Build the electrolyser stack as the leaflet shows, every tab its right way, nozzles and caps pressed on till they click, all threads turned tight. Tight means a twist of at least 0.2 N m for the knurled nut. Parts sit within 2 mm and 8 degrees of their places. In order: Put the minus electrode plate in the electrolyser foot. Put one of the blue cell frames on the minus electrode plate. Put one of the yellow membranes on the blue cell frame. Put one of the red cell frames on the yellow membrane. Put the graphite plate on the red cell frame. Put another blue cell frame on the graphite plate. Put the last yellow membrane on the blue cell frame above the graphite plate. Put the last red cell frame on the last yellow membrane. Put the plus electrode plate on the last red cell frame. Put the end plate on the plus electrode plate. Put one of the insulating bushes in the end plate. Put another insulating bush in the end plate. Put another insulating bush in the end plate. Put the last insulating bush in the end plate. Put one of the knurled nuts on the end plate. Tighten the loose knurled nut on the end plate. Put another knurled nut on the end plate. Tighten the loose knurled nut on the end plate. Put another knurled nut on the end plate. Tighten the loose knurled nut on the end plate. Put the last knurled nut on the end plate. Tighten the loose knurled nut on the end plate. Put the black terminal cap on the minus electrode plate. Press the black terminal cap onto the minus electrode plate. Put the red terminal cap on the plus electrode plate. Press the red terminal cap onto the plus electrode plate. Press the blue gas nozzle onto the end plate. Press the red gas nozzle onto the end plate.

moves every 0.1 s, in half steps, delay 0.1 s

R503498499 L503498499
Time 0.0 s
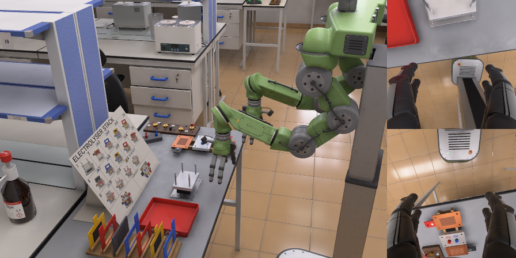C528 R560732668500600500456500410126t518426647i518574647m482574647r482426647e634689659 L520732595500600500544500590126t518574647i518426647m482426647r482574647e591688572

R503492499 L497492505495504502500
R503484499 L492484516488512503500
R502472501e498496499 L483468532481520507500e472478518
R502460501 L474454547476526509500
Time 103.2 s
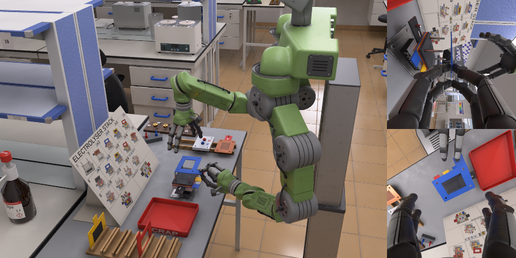C528 R483708613500600500434500425126t518426647i518574647m482573647r482426647e555671619 L502733596432499573501400500000t519506646i518494646m482496646r482505645e568692489

hold
hold
hold
L490504511499500502500
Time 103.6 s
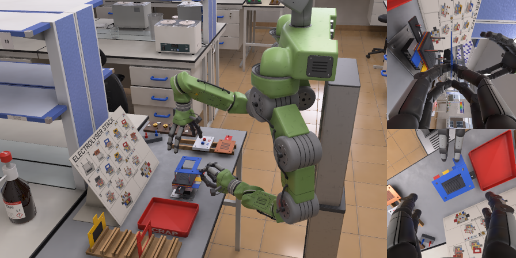C528 R483708613500600500434500425126t518426647i518574647m482573647r482426647e555671619 L502733596432500574500400500000t519506646i518494646m482496646r482505645e568693489

L482510520497502503500
L484514521
L489516515
L495516506
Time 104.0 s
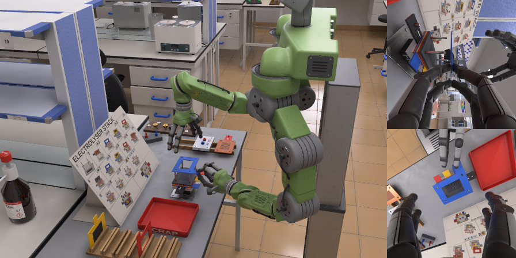C528 R483708613500600500434500425126t518426647i518574647m482573647r482426647e555671619 L499735600433500574501400502000t519506646i518494646m482496646r482505645e570695493

L500512500499500502500
L503510499
L503510499
hold
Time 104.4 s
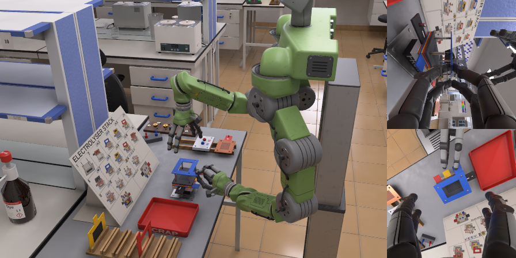C528 R483708613500600500434500425126t518426647i518574647m482573647r482426647e555671619 L499738600433500574502400502000t519506646i518494646m482496646r482505645e569697495

L502500501
hold
hold
L502502501
L502506501
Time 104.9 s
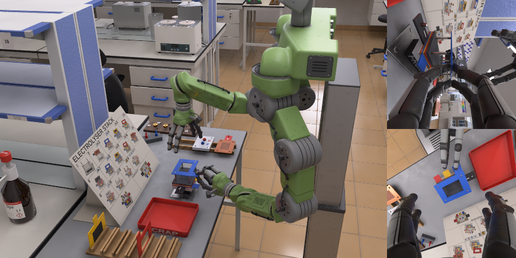C528 R483708613500600500434500425126t518426647i518574647m482573647r482426647e555671619 L498739600433500574502400502000t519506646i518494646m482496646r482505645e569697495

L502508501
L502508501
L503508499
L503506499
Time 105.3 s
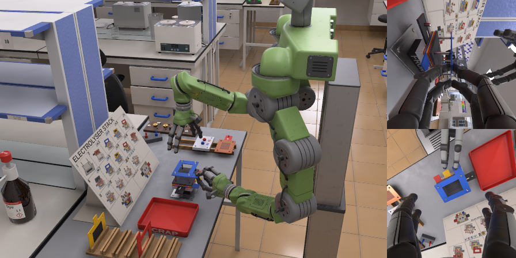C528 R483708613500600500434500425126t518426647i518574647m482573647r482426647e555671619 L498740600433500574502400502000t519506646i518494646m482496646r482505645e569698496

L502504501
hold
L502500501
L502500501
L502502501
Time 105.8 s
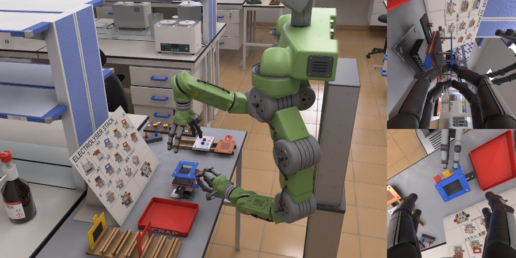C528 R483708613500600500434500425126t518426647i518574647m482573647r482426647e555671619 L499741600433500574502400502000t519506646i518494646m482496646r482505645e568698496

L503502499
L503502499
hold
L502500501
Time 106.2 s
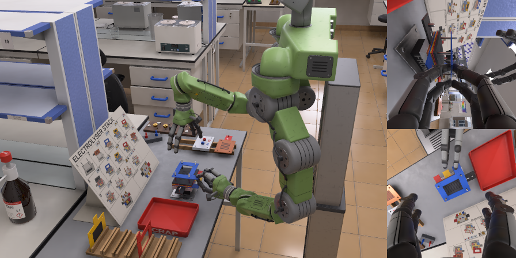C528 R483708613500600500434500425126t518426647i518574647m482573647r482426647e555671619 L499742600433500574502400502000t519506646i518494646m482496646r482505645e568698497

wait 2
L502506501
L502512501
L502514501
L502512501
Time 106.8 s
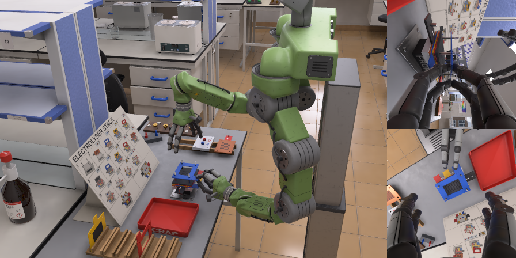C528 R483708613500600500434500425126t518426647i518574647m482573647r482426647e555671619 L499743600433500574502400502000t519506646i518494646m482496646r482505645e568699497

L502510501
L502510501
hold
Li501533478
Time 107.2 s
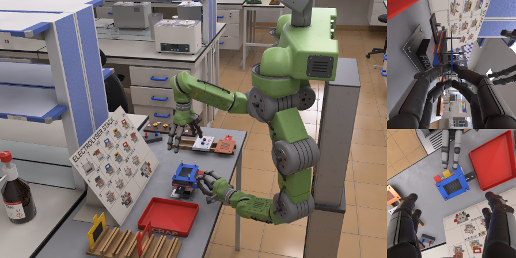C528 R483708613500600500434500425126t518426647i518574647m482573647r482426647e555671619 L499746600433500574502400502000t519506646i518494646m482496646r482505645e568700498

hold
hold
L502500501
hold
hold
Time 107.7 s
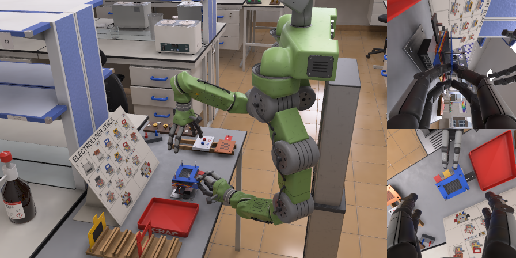C528 R483708613500600500434500425126t518426647i518574647m482573647r482426647e555671619 L499746600433500574502400502000t519506646i518494646m482496646r482505645e567700498

hold
Lt500485492i500522488m500521488r500481489
Lt500497499i500504499m500504499r500496499
Lt500501500i500499500m500499500r500501500
Lt500501500i500498500m500497500r500502500
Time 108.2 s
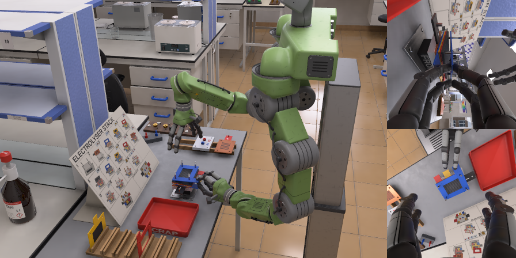C528 R483708613500600500434500425126t518426647i518574647m482573647r482426647e555671619 L499746600433500574502400502000t519508647i518494647m482495647r482507646e567700498

Lt500501499m500497499r500502499
Lt500501499i500497500m500497499r500503499
Lt500506499i500490500m500492500r500507500
Lt500506499i500488500r500506501
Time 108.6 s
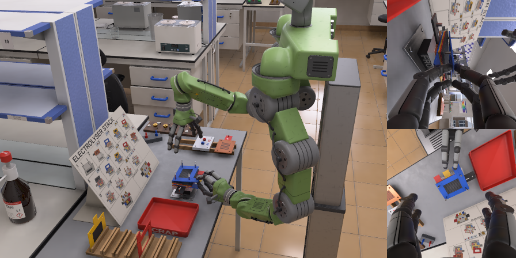C528 R483708613500600500434500425126t518426647i518574647m482573647r482426647e555671619 L499746600433500574502400502001t519511647i518494646m482492646r482509645e567700498

Lt500505500i500486501m500494501r500505501
Lt500501500i500486502r500502501
Li500486503
L500502500i500488503
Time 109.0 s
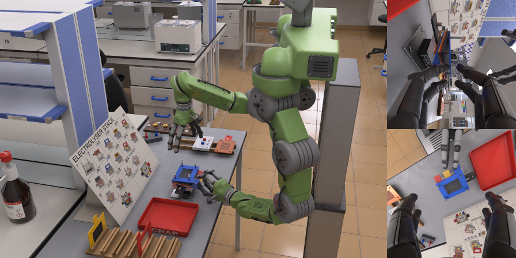C528 R483708613500600500434500425126t518426647i518574647m482573647r482426647e555671619 L499746600433500574502400502013t519516646i518488644m482485647r482515646e567699498

L503504495i500488503
L510504489i500488504
L515502483
L521500474503498497500
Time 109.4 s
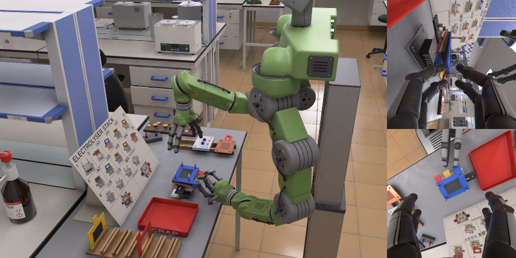C528 R483708613500600500434500425126t518426647i518574647m482573647r482426647e555671619 L501746598433500574502400502019t519516646i518481647m482485647r482515646e568699496

L515496463510494492500i500495502
L494486451521484483500i500502500
L468476445531474475500i500507499
L444470441541464473500i500508498
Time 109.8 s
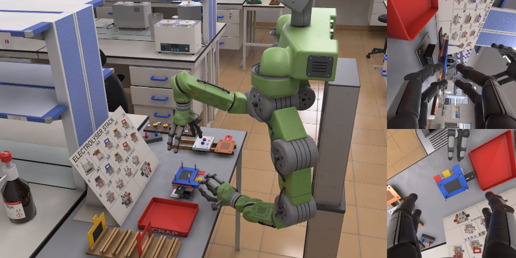C528 R483708613500600500434500425126t518426647i518574647m482573647r482426647e555671619 L499744588425499567490401488021t519516646i518479648m482485647r482515646e568696490

L426468437546456477500
L410470436547450484500
L399472438545446488500
L392474439545442494500i500501500
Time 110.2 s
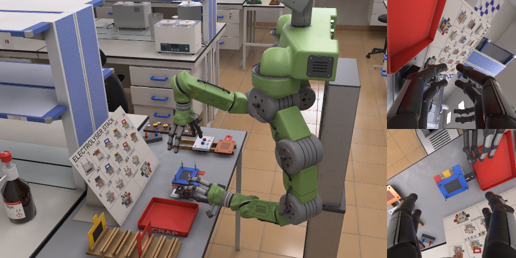C528 R483708613500600500434500425126t518426647i518574647m482573647r482426647e555671619 L483738576409493542486411456016t519516646i518484647m482485647r482515646e572697494

L390474438543442498500
L390476438543444502500
L387476439542444504500
L387478439544446505500
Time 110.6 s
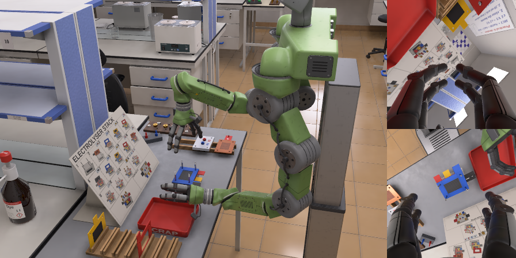C528 R483708613500600500434500425126t518426647i518574647m482573647r482426647e555671619 L460733561401487501509430429015t519516646i518484647m482485647r482515646e569703509

L387478439546446506500
L389478440547446508500
L394478444548446507500
L401480448549448503500
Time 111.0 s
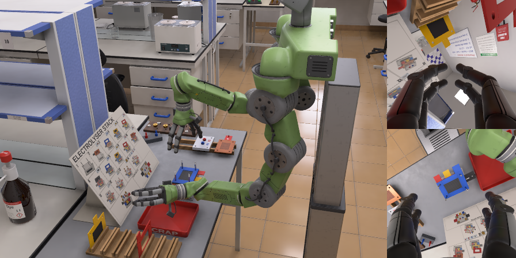C528 R483708613500600500434500425126t518426647i518574647m482573647r482426647e555671619 L436729548409488460541457420015t519516646i518484647m482485647r482515646e553707527

L411478454553450500500
L423480462553450496500
L435480470553452489500
L443480476556456484500
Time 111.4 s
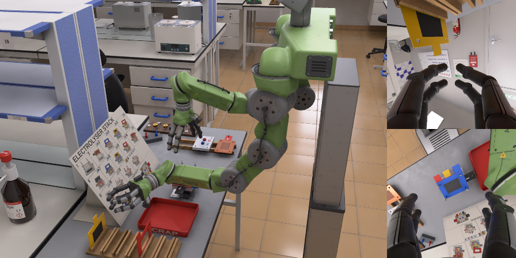C528 R483708613500600500434500425126t518426647i518574647m482573647r482426647e556671619 L419726538429509430569485429015t519516646i518484647m482485647r482515646e530702542

L451482482558460480500
L458484487558464479500
L463488489560466475500
L468492492561468473500
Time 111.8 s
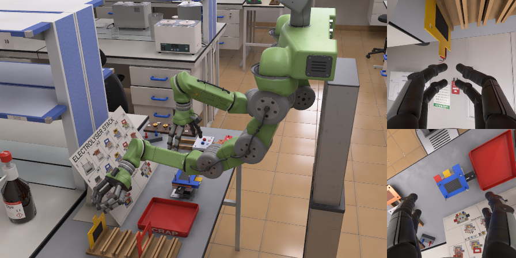C528 R483708613500600500434500425126t518426647i518574647m482573647r482426647e556671619 L408724534458553426587501451015t519516646i518484647m482485647r482515646e505687548

L472496494561472473500
L477500494561474473500
L483500494557478476500
L489500495546484482500
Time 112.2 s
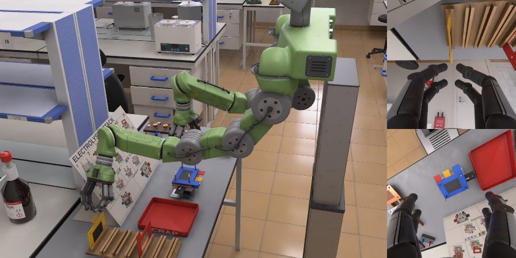C528 R483708613500600500434500425126t518426647i518574647m482573647r482426647e556671619 L403725533483585450595501469015t519516646i518484647m482485647r482515646e489671544

L495500497530490487500
L500498500514496493500
L504498502505498498500
hold
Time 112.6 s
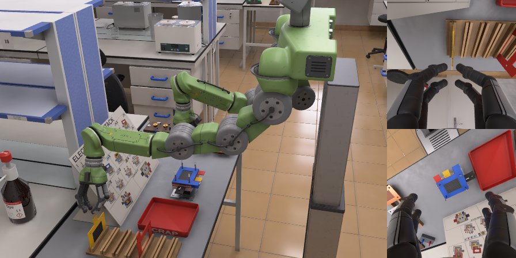C528 R483708613500600500434500425126t518426647i518574647m482573647r482426647e556671619 L402726533490592462596499473015t519516646i518484647m482485647r482515646e485666542

hold
L503508497
L505520494501502503500
L504528491
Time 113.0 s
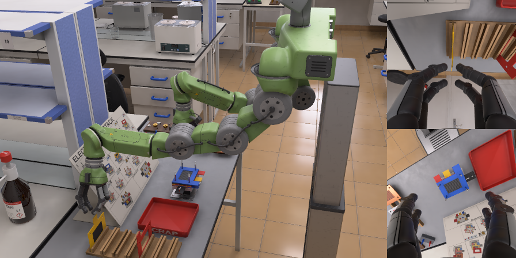C528 R483708613500600500434500425126t518426647i518574647m482573647r482426647e556671619 L403728532490592462596500473015t519516646i518484647m482485647r482515646e485667541

L503528488
L502522490
L502518492
L502510496
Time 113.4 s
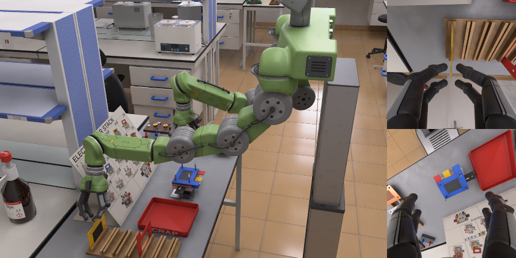C528 R483708613500600500434500425126t518426647i518574647m482573647r482426647e556671619 L402733531489592463596500473015t519516646i518484647m482485647r482515646e485669540

hold
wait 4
L504496502
hold
hold
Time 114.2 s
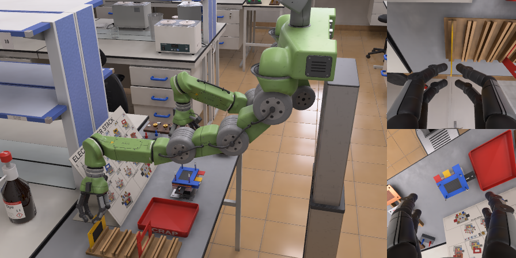C528 R483708613500600500434500425126t518426647i518574647m482573647r482426647e556671619 L402734530489592463596500473015t519516646i518484647m482485647r482515646e485669540

hold
Lt500496500i500505500m500505500r500495500
hold
Li500505500m500505500r500495500
Lt500496501i500505500m500506500r500495500
Lt500496501i500505500m500505500r500495500
